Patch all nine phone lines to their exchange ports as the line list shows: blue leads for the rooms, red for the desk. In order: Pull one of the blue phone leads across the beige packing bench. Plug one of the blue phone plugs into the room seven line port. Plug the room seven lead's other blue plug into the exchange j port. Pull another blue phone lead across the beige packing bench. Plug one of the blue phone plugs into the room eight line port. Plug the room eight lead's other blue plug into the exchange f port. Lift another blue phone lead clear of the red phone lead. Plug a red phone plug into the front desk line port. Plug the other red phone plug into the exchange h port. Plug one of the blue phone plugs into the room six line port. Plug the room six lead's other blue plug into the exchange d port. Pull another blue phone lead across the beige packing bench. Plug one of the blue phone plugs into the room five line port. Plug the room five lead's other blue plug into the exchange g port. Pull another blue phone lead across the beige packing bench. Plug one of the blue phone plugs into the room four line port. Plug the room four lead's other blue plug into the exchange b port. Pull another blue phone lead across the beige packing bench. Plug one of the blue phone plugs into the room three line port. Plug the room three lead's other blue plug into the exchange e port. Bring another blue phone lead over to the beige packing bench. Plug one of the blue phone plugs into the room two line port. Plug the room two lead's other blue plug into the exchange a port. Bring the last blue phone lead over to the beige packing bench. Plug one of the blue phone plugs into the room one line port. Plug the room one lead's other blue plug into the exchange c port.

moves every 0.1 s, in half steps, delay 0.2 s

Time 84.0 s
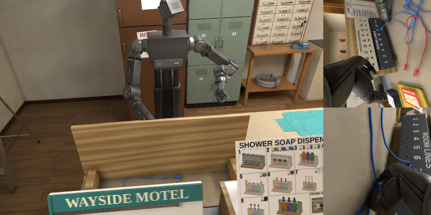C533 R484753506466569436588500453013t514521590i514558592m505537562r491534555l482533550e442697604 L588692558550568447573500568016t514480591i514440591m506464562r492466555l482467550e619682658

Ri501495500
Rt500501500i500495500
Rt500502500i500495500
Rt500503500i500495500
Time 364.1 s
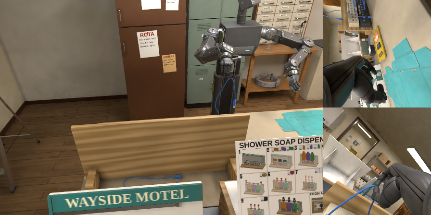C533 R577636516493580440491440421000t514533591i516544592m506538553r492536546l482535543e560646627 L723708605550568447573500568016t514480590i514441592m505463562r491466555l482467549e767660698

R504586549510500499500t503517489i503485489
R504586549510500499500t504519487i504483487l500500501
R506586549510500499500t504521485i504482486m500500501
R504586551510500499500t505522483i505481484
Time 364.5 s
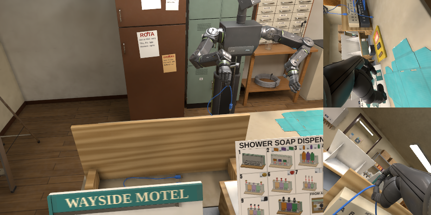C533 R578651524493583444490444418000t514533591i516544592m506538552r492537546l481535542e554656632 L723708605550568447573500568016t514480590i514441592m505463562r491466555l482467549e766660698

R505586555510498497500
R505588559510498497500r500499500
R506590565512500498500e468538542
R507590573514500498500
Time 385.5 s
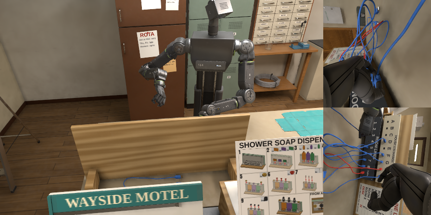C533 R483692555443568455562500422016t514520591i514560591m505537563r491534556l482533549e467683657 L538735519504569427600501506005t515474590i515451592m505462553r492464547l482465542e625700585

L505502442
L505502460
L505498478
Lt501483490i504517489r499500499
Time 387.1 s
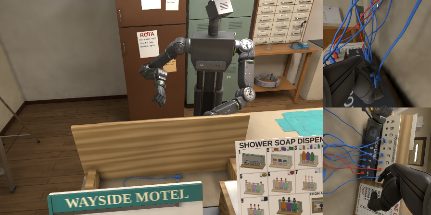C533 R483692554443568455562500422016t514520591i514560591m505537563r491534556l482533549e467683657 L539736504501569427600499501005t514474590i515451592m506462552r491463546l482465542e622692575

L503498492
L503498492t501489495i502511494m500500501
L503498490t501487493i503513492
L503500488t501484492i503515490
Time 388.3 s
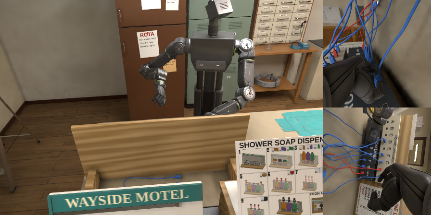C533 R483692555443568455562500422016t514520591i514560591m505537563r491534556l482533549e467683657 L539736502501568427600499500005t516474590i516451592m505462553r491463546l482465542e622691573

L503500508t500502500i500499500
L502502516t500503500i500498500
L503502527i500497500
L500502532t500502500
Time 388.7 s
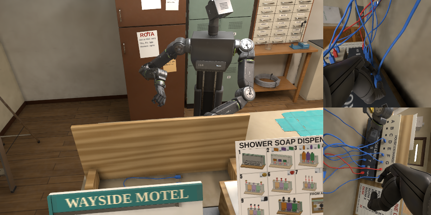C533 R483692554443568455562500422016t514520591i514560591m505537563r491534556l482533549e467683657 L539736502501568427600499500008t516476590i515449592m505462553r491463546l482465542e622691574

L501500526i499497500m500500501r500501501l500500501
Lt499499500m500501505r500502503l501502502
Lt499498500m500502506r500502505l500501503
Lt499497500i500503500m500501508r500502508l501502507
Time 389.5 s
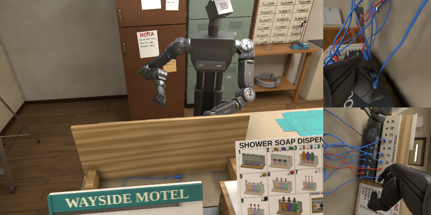C533 R483692554443568455562500422016t514520591i514560591m505537563r491534556l482533549e467683657 L538737506501568427600499500004t515473590i515450592m506464562r491466555l482467550e623694576

hold
Lt500497500
Lt500500499i500502499
Lt500496498i501505497m500500499r500500498l500500499
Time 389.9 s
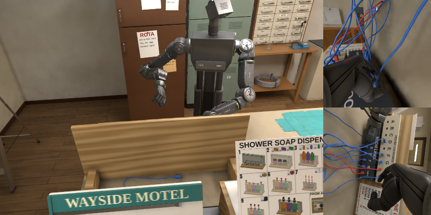C533 R483692554443568455562500422016t514520591i514560591m505537563r491534556l482533549e467683657 L538737507501568427600499500000t515471591i515453592m506464562r491466556l482467550e623694576

L502498496t501493496i502510495m500500497l500500498
L503498488t500498501i500498501m500500501r501500500l500500501
L504498482r500500501l500500501
L505498478t499498501i499497501
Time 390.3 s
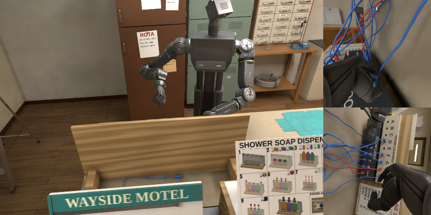C533 R483692555443568455562500422016t514520591i514560591m505537563r491534556l482533549e467683657 L538737506501569427600499500000t516470590i516455591m506464560r491466554l482467549e623693576

L503500478t498499500
L505498476t497499501
L505500478t497501501
Lt498498500i500503499m500500499l501500499
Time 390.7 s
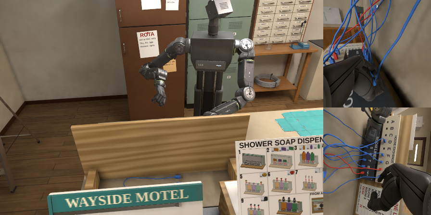C533 R483692555443568455562500422016t514520591i514560591m505537563r491534556l482533549e467683657 L538737504501568427600499500000t517468590i515452591m506464563r491466555l482467550e622692575

Lt498495497i501506497m500500497r500500498l501500498
Lt499491496i502509496
Lt499490495i502510495m500500497r500500497l501500498
Lm500500498
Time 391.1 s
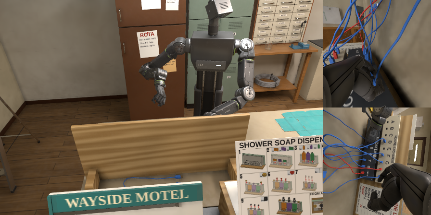C533 R483692555443568455562500422016t514520591i514560591m505537563r491534556l482533549e467683657 L538737503501568427600499500000t517468589i516452590m506464560r491466554l482467549e622691574

L502500496t498494498i500506497m500500499r500500499
L502498502t497503501i499499500m500500502r500500502l500500501
L503494508t497508502i498493501m500500504r500500502
L502486518t497509503i498492502
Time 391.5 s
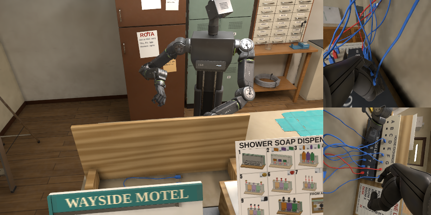C533 R483692555443568455562500422016t514520591i514560591m505537563r491534556l482533549e467683657 L539737503501568427600499500000t518467588i517453590m506464559r491466553l483467548e622692574

L501476542t497509502i498492501r500500502l500500501
L499466570t498505501i498497501l500500501
L500468597t499501500i499499500l500500501
L511472608500498500500t500502500i500497500l500500501
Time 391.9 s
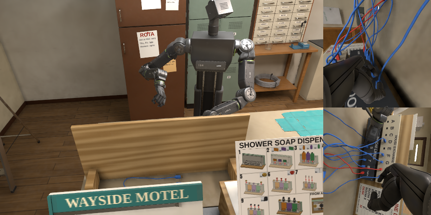C533 R483692554443568455562500422016t514520591i514560591m505537563r491534556l482533549e467683657 L538734509501568427600499500011t514477591i515444592m506464562r492467555l482467549e625694577

L545472594500492500500t500503500i500496500
L588468568500486500500
L624464536500482500500
L646464512500478500500
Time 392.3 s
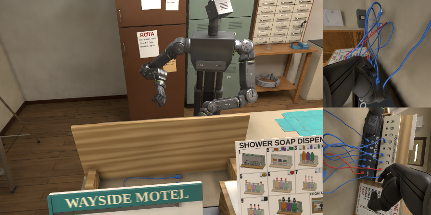C533 R483692555443568455562500422016t514520591i514560591m505537563r491534556l482533549e467683657 L544728525503568427600499504015t514480591i514441592m506464562r492466556l482467550e634701586

L653464499500476500500
L654464493500476500500
L654464493500476500500
L656464494498476500500
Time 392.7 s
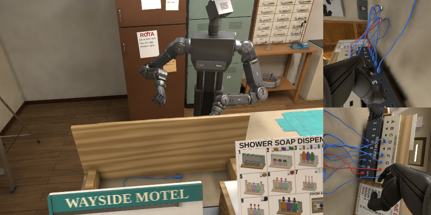C533 R484692554443568455562500422016t514520591i514560591m505537563r491534556l482533549e467683657 L570722526512569428599500517016t514480591i514440592m506464562r492466556l482467550e654700592

L656462494498476498500
L656462494500476498500
L654462493500476498500
L654464493500476500500
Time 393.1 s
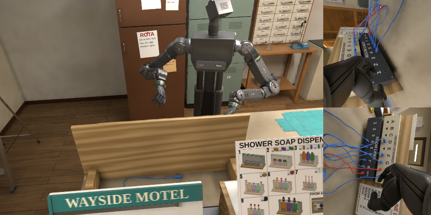C533 R484692554443568455562500422016t514520591i514560591m505537563r491534556l482533549e467683657 L596716525522568430595500530016t514480591i514440592m506464562r492466556l482467550e674692598

L650464493498476500500
L640466494498478500500
L611472496500482498500
L579480496500488498500
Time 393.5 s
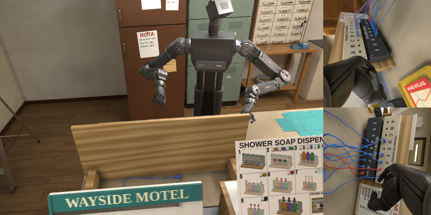C533 R484692554443568455562500422016t514520591i514560591m505537563r491534556l482533549e467683657 L622710524531568434590501543016t514480591i514440592m506464562r492466556l482467550e691676605

L543488497
hold
L506496501
hold
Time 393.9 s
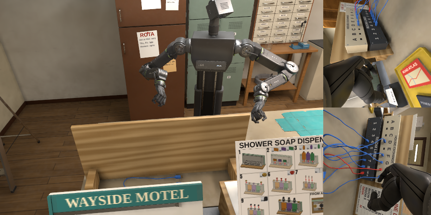C533 R484692554443568455562500422016t514520591i514560591m505537563r491534556l482533549e467683657 L633707524534568436588500547016t514480591i514440592m506464562r492466556l482467550e697668607

hold
B500499501
B499492508
B498479520
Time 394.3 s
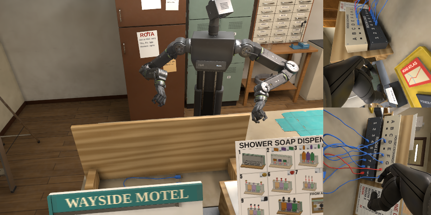C533 R484692554443568455562500422016t514520591i514560591m505537563r491534556l482533549e467683657 L633707524535568436588500547016t514480591i514440592m506464562r492466556l482467550e697667607

B496464533
B495452543
B495445550
B496444552
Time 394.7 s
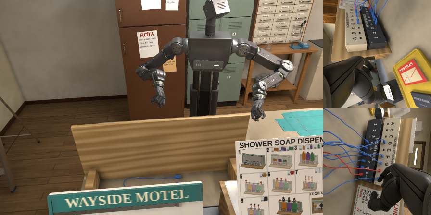C533 R480692550447568450569500427016t514520591i514560591m505537563r491534556l482533549e454683651 L632707532540568439584500555016t514480591i514440592m506464562r492466556l482467550e687668621

B496447549
B496456541
B497468530
B498483516
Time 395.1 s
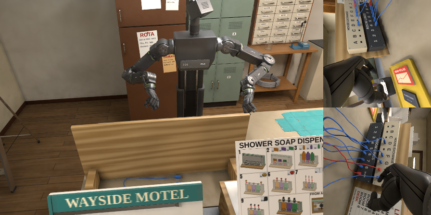C533 R473692542455568443578500438016t514520591i514560591m505537563r491534556l482533549e435683638 L625707547549568445575499566016t514480591i514440592m506464562r492466556l482467550e669667643

L508502503
hold
hold
hold
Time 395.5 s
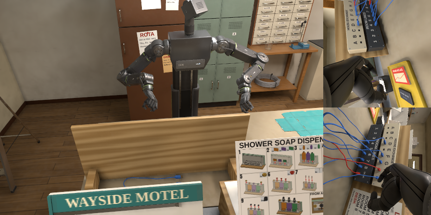C533 R473692541456568441580500440016t514520591i514560591m505537563r491534556l482533549e431683635 L625707549550568447573500568016t514480591i514440592m506464562r492466556l482467550e666667647

hold
L492504515500502500500
L490514531500504500500
L483532558500508500500
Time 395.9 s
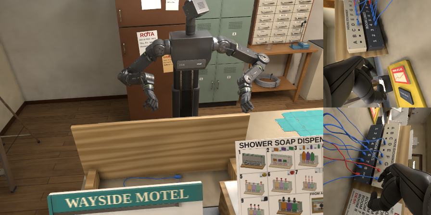C533 R473692541456568441580500440016t514520591i514560591m505537563r491534556l482533549e431683636 L625707550550568447573500568016t514480591i514440592m506464562r492466556l482467550e666667647

L473548583500512500500
L465560604500514500500
L459566616500516500500
L459568620500516500500
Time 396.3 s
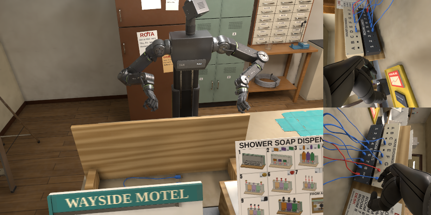C533 R473692541456568441580500440016t514520591i514560591m505537563r491534556l482533549e431683636 L621715562546568443577500563016t514480591i514440592m506464562r492466556l482467550e666665655

L459570620500518500500
L461574616500516500500
L465576604500514500500
L474582581502512500500
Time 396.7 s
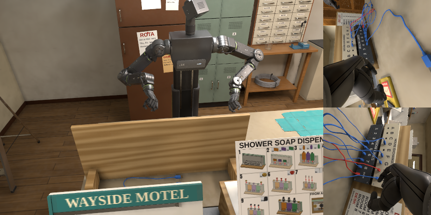C533 R473692541456568441580500440016t514520591i514560591m505537563r491534556l482533549e431683636 L613727582540568438583500555016t514480591i514440592m506464562r492467556l482467550e661667672

L481582556
L490568531
L494546513500502500500
L498524504
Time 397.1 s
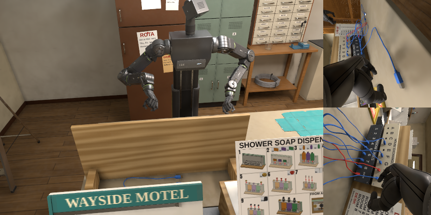C533 R473692541456568441580500440016t514520591i514560591m505537563r491534556l482533549e431683636 L609740593537568437586500551016t514480591i514440592m506464562r492467556l482467550e651673684

hold
hold
hold
hold
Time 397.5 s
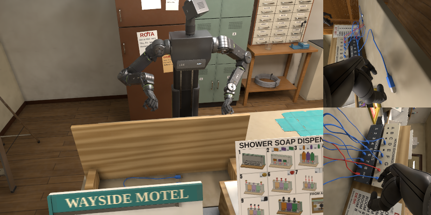C533 R473692541456568441580500440016t514520591i514560591m505537563r491534556l482533549e431683636 L609743593537568436586500550016t514480591i514440592m506464562r492467556l482467550e649675685

hold
L502500500
hold
L502500498
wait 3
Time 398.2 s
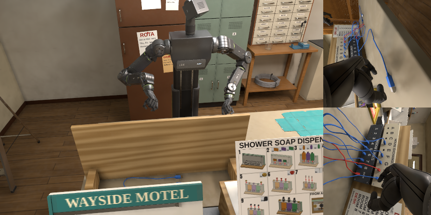C533 R473692541456568441580500440016t514520591i514560591m505537563r491534556l482533549e431683636 L609744593537568437586500550016t514480591i514440592m506464562r492467556l482467550e650675685

L502496496500494500500
L505490489500484500500
L509482475500470500500
L515474464500456500500
L518468454500446500500
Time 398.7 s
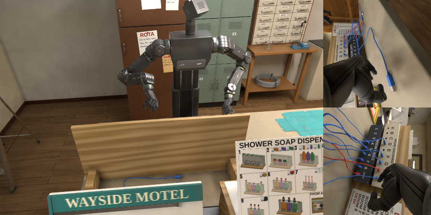C533 R473692541456568441580500440016t514520591i514560591m505537563r491534556l482533549e431683636 L610743592540568439584500555016t514480591i514440592m506464562r492467556l482467550e648677685

L519464448500440500500
L521462446500438500500
L521462446500436500500
L521462444500436500500e416584449
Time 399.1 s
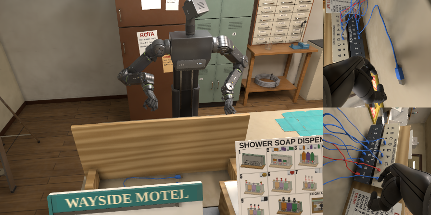C533 R473692541456568441580500440016t514520591i514560591m505537563r491534556l482533549e431683636 L614737584557568455562500578016t514480591i514440592m506464562r492467556l482467550e640688682

L521462444500436500500e405584436
L521462446500438498500e386580431
L520466450500442498500e367572433
L517472462500454500500e382552443
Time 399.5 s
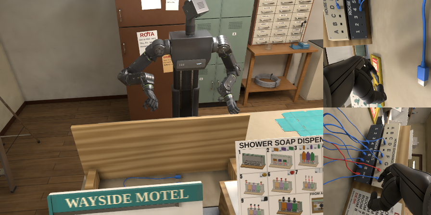C533 R473692541456568441580500440016t514520591i514560591m505537563r491534556l482533549e431683636 L618731575570569479529500596016t514480591i514440592m506464562r492467556l482467550e624702672

L511480475500468500500e413534457
Le451516476
L504496497
hold
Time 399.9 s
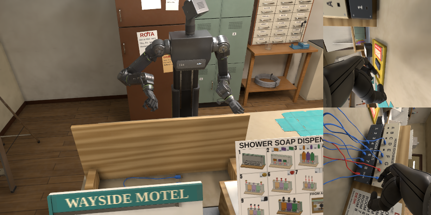C533 R473692541456568442580500440016t514520591i514560591m505537563r491534556l482533549e431683636 L621727569573569498503500600016t514480591i514440592m506464562r492467556l482467550e608709664

hold
hold
B499500500
B492495500
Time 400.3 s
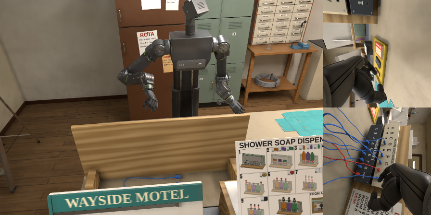C533 R473692541456568441580500440016t514520591i514560591m505537563r491534556l482533549e431683636 L621727569573568499502500600016t514480591i514440592m506464562r492467556l482467550e607709664

B479487501
B466480501
B459477500
B462478500
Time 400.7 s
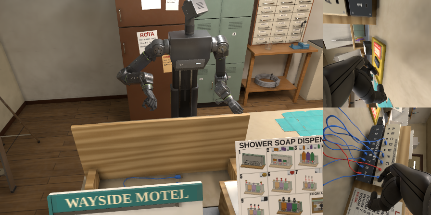C533 R469692547456568442580501440016t514520591i514560591m505537563r491534556l482533549e426683644 L617727576573569499502499600016t514480591i514440592m506464562r492467556l482467550e602709672

B472484500
B486492500
hold
L507506489
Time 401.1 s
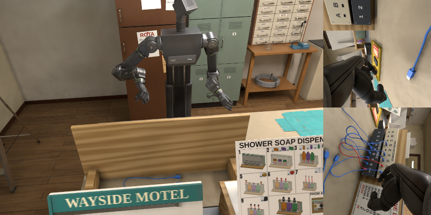C533 R459692562457568441580499440016t514520591i514560591m505537563r491534556l482533549e418683655 L607726590573568498502500600016t514480591i514440592m506464562r492467556l482467550e594709683

hold
hold
hold
hold
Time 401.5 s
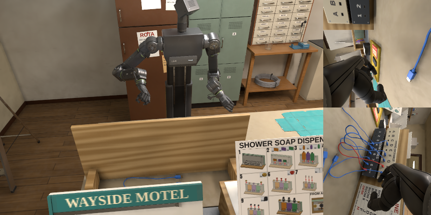C533 R461692560456568441580500440016t514520591i514560591m505537563r491534556l482533549e418683655 L609727588573568499502500600016t514480591i514440592m506464562r492467556l482467550e594709683

hold
hold
hold
hold
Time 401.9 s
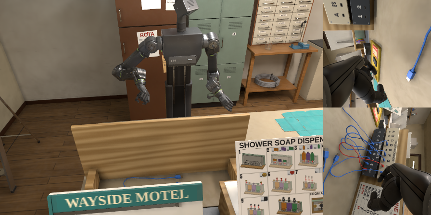C533 R460692560456568441580500440016t514520591i514560591m505537563r491534556l482533549e418683655 L608727588573568499502500600016t514480591i514440592m506464562r492467556l482467550e594709683

hold
L502508502
L502520502
L502540502
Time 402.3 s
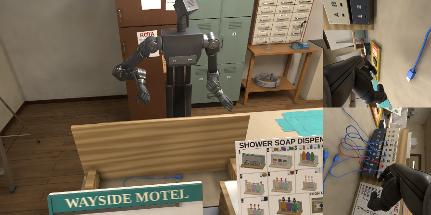C533 R460692560456568441580500440016t514520591i514560591m505537563r491534556l482533549e418683655 L608727588573568499502500600016t514480591i514440592m506464562r492467556l482467550e594709683

L501556504
L501568504e507496509
L501570506e526496503
L501556504e528496500
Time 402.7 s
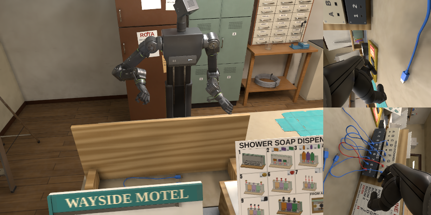C533 R460692560456568441580500440016t514520591i514560591m505537563r491534556l482533549e418683655 L609735588573568499502500600016t514480591i514440592m506464562r492467556l482467550e594709685

L501540504e518498498
L502522502
hold
hold
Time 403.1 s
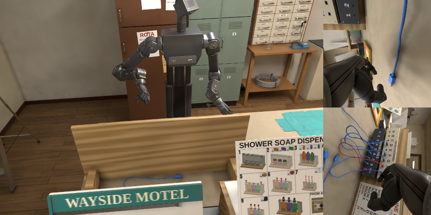C533 R460692560456568441580500440016t514520591i514560591m505537563r491534556l482533549e418683655 L609744589573568499502500600016t514480591i514440592m506464562r492467556l482467550e598709685

hold
L502498502
L504500502500498500500
L508510501
L512522500498496500500
L514536500498496500500
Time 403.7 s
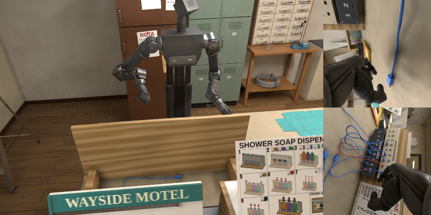C533 R460692560456568441580500440016t514520591i514560591m505537563r491534556l482533549e418683655 L609744589573568499501500600016t514480591i514440592m506464562r492467556l482467550e597709684

L514546500498494500500
L510542501
L506530503
hold
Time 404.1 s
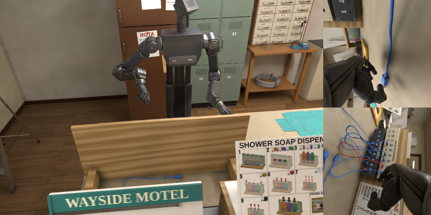C533 R460692560456568441580500440016t514520591i514560591m505537563r491534556l482533549e418683655 L611750589573568501498500600016t514480591i514440592m506464562r492467556l482467550e596709683

L502504502
hold
hold
Lt500495500i500505500
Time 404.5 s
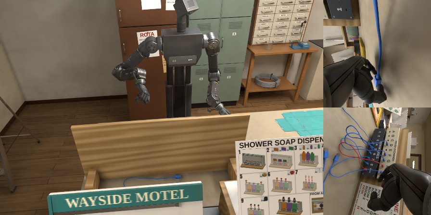C533 R460692560456568441580500440016t514520591i514560591m505537563r491534556l482533549e418683655 L611753589573568501498501600016t514480591i514440592m506464562r492467556l482467550e596709683

hold
Li500505500
Lt501498500i501506500
Li501505500
Lt501499500i501506500
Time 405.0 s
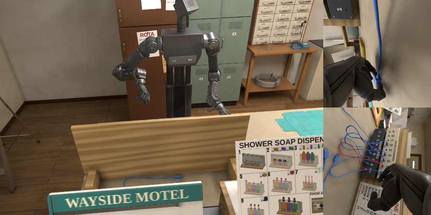C533 R460692560456568441580500440016t514520591i514560591m505537563r491534556l482533549e418683655 L611753589573568501498501600008t514476591i515446592m506464562r492467556l482467550e596709683

Lt500498500
Lt500498498i500504498
Lt501489494i502511493m500500498r500500498l500500498
Lt502481489i504517487m500500497l501500498
